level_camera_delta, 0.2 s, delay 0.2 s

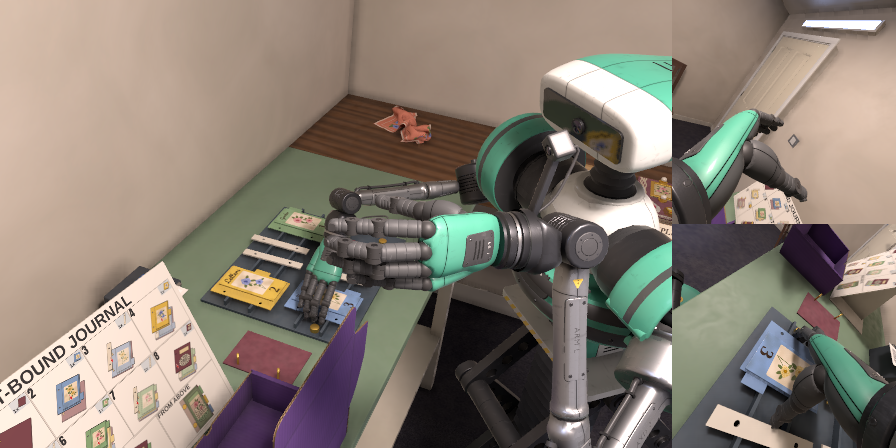R 51 956 1123, 6 99 13, -36 14 -92, 96, tips 1 -11 121, 21 130 107, 4 130 108, -13 131 105, -30 124 85. L 51 369 564, -89 11 44, 45 22 86, 96, tips 15 12 123, 21 -106 124, 4 -106 125, -13 -107 122, -28 -104 102. Base. Camera 979, 3 56 83, 100 -6 0

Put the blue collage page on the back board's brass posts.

R500492499501500501500t501502501i500500500m500500500r500500500l500501498 L500500500
